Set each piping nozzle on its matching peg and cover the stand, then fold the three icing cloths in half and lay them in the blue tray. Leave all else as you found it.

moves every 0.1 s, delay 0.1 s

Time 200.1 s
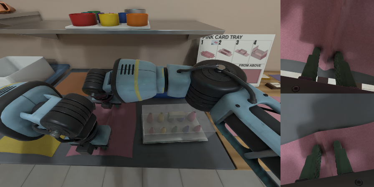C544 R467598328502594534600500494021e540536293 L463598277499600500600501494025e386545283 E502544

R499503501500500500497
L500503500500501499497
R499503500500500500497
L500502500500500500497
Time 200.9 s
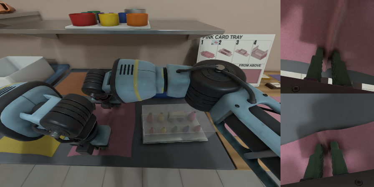C544 R467598328502594534600500494012e540536293 L463598277500600500600500494016e386545283 E502544

R500503501500500500497
L500502500499500500497
R500504501500500500497
L500503500500500500497
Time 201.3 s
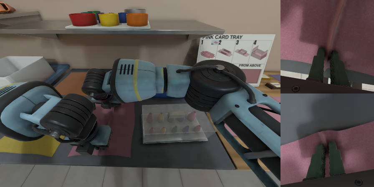C544 R467597328502594534600500494004e540536293 L463598277500600500600500494011e386545283 E502544

R501503500500500500500
L500503500500500500497
R501504501
hold
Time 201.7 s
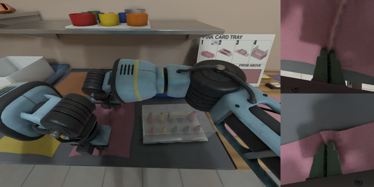C544 R467598328502594535600500494003e540536293 L463598277500600500600500494002e386546283 E502544

R501503501 L500502500
hold
L500503500
hold
hold
R501504501
L500502500
hold
R501503501 L500503500
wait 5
L500502500
R501504501
hold
hold
R501501501500500500500 L500499500
R501497501500500501500 L500495500
R501491500500500502500 L500490500
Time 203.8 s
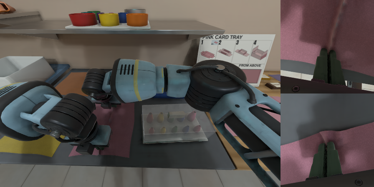C544 R467597327501594534600501494003e541536293 L463598277500600500600500494002e386545283 E502544

R501486500501500503500 L500485500
R500483500501500504500 L500482500500501499500
R500482500501501505500 L501481501
R500481500502501506500 L500482501500500499500
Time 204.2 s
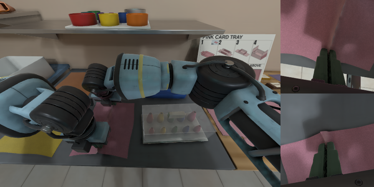C544 R467591327496594535600506494003e545533294 L463591277500600500600500493002e386541283 E502544

R500481501502500508500 L500481501501499498500
R500481502502500510500 L500481502501499497500
R500482502502500511500 L501481503501500496500
R500482503502500512500 L501481504502500496500e493489494
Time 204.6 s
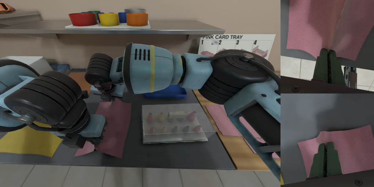C544 R467583328485591538598519494003e552530295 L463583278504600502600496494002e384537281 E502544

R501482505502500512500 L501481504502500496500
R501481506502501512500 L501481505502500496500
R501482507502501512500 L501482507502500496500
R501482508502500512500 L501482508501499496500
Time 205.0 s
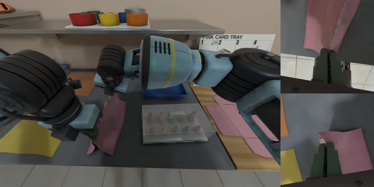C544 R467574330469585542593537494003e561530295 L464574280510599505599490494002e381533279 E502544

R501482508502500511500 L501482508501499496500
R501483508502500510500 L501483507502500496500
R500486507502500509500 L501486506502500497500
R500490506501500507500 L500490505501500498500
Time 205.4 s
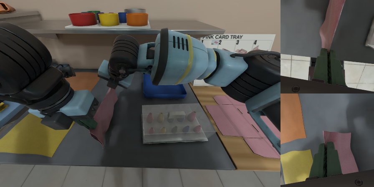C544 R468567334455578544585552495003e568532295 L464566284516598507599484494002e380532277 E502544

R501493504501500505500 L500493504500500498500
hold
R500499501
hold
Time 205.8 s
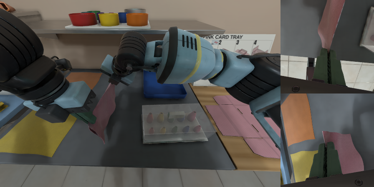C544 R468564335451575545582557496003e570533295 L464564285518598507598482494002e380531277 E502544

hold
hold
hold
hold
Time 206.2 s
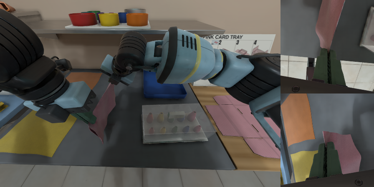C544 R468564335451575545582557496003e570533295 L464564285518598507598482494002e380531277 E502544

hold
hold
hold
hold
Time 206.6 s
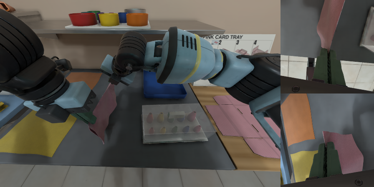C544 R468564335451575545582557496003e570533295 L464564285518598507598482494002e380531277 E502544

hold
hold
hold
hold
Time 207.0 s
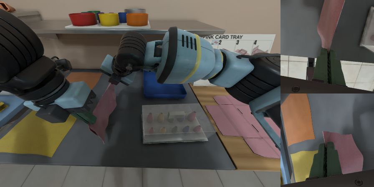C544 R468564335451575545582557496003e570533295 L464564285518598507598482494002e380531277 E502544

hold
hold
hold
hold
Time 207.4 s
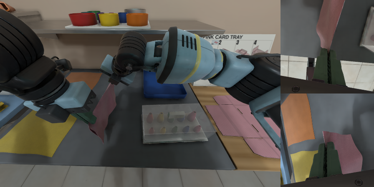C544 R468564335451575545582557496003e570533295 L464564285518598507598482494002e380531277 E502544

hold
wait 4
R500500501500500501500 L500499501
R500500505500500502500 L501499504501499498500
R501499509501501504500e503501500 L502499509502499496500
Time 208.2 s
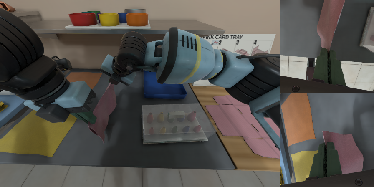C544 R468564336450574545581558496003e570533295 L465564286519598508598481495002e379532277 E502544

R502499515502501506500 L502499515502499494500e494502494
R502498519502501508500 L502498519502499492500e492506493
R503498523502501510500 L503498523503498491500e492508494
R504498525502501511500 L504498525503498490500
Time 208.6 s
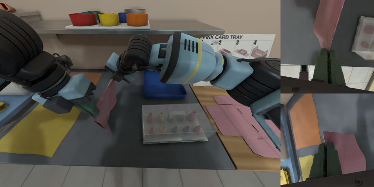C544 R469563344442566547574567496003e573537295 L466563294530595512595470496002e376534274 E502544

R505497526502502511500 L505497525504498490500
R505499525502502511500 L506498525504498490500
R505498525503501511500 L506498525504498489500
R506499525503501511500 L506499525503498489500
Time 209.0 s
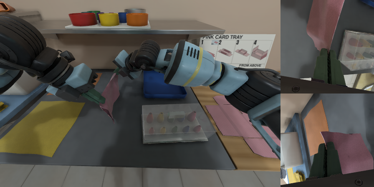C544 R471562355433554551562579497003e577544295 L469562305544588518590456497002e374539272 E502544

R506499525502502510500 L506499525503498490500
R506500525501502508500 L507499525503498491500
R506500526501501506500e497504500 L508499525503498492500
R507500526502501504500 L508500525502498493500
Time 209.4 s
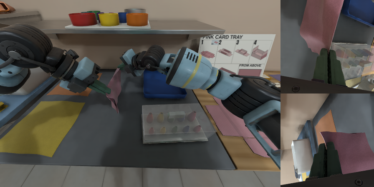C544 R473563366428545553551586497003e577549295 L472562316555580522583444497002e375543273 E502544

R508499527501501503500 L508500527502498493500
R508501528500501503500 L509500527502498493500
R508501527501501503500 L509500527502498494500e508504508
R510501527501501504500 L510500527502498494500e508504508
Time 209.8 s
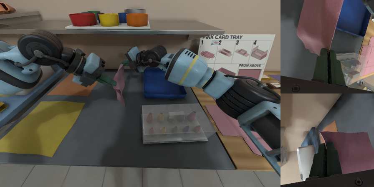C544 R477563378426541554547588498003e573551295 L476562328562574526577436498002e378546276 E502544

R511499527501501504500 L511499526502498493500e510506509
R511500526501501503500 L511500525501498493500e509507508
R511501524501501503500 L512500523501498493500
R512500522501501503500 L513499521502498493500
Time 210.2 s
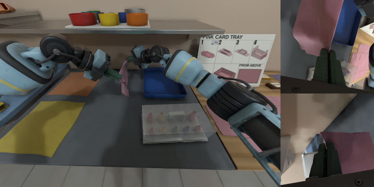C544 R482562389425536555542591499003e566553296 L480562340568567529570429499002e382548280 E502544

R513500519501501503500 L514499519502498493500
R514501517501501503500 L514500517502498494500
R514501515500501502500 L515500513502499494500
R515501511500501502500 L516500510501499495500
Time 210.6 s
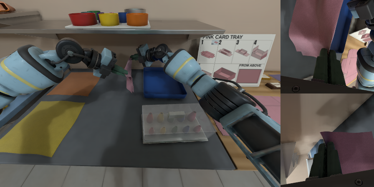C544 R488562397424532556538592499003e561553296 L486562347574559533563422499002e387552283 E502544

R517500510 L518500509500499497500
R520501509 L521499508500500498500
R521499508 L523499508500500498500
R524501508 L524500507500500498500
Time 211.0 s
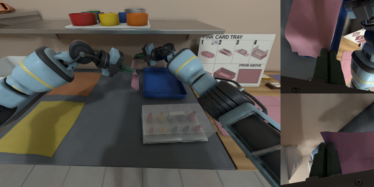C544 R496563400424531556537593499003e561552296 L495562351576556533560420499002e394553288 E502544

R526500507 L526501506
R526501505 L527500505501500498500
R525500504 L526500503
R523501503 L522501501500500499500
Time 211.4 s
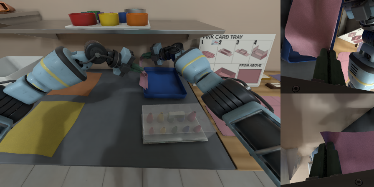C544 R507563403424531557537593499003e564551296 L506562353577554533558419499002e402553292 E502544

R517500501 L517500501
R511500500 L512500500500500499500
R505500500
L501500500
